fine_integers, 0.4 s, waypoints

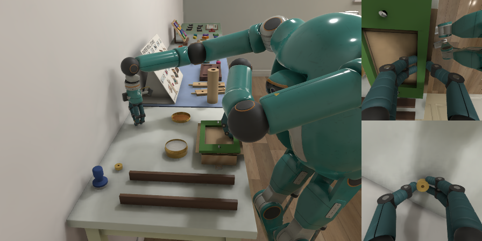R 597 -327 27, 0 0 -100, -33 94 0, 15, tips 0 -17 145, 12 15 146, -12 16 146. L 259 -71 61, 0 0 -100, -95 31 0, 15, tips 0 16 146, 12 -16 147, -12 -16 147. Base. Camera 615 689 563, -18 -86 -48, -98 22 -3
59685,-32717,2691,-5290,30956,-52,1525,0,-1684,14461,1151,1545,14618,-1152,1556,14622,25943,-7108,6085,18388,-25451,-12,1472,0,1593,14588,1152,-1588,14724,-1151,-1589,14688,0,0,0

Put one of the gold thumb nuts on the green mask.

55656,-32685,7740,-5306,30942,-53,34,0,-281,13905,1151,398,14217,-1152,521,14260,27216,-5803,9480,20126,-24117,-64,3263,0,2617,14515,1152,-2494,14656,-1152,-2552,14623,-15,14,-1
